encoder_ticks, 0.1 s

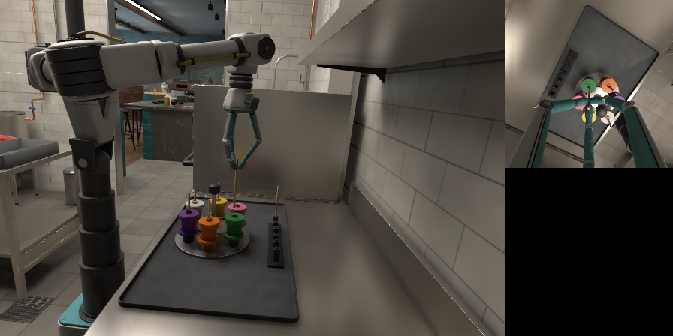R joints 90 50 -78 88 -91 102 37, 551 -243 251, 0 0 -100, -100 -2 0, 3, tips 0 -8 199, 7 4 199, -7 4 199. Torso joints 450. Base. Camera 640 -1026 462, -6 96 -26, 100 8 6
3067,2619,1165,3049,1011,3206,2463,3,0,-8,199,7,4,199,-7,4,199,450,0,0,2048

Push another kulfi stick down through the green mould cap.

3062,2623,1165,3055,1007,3198,2464,0,0,-6,199,5,3,198,-5,3,198,450,0,0,2048
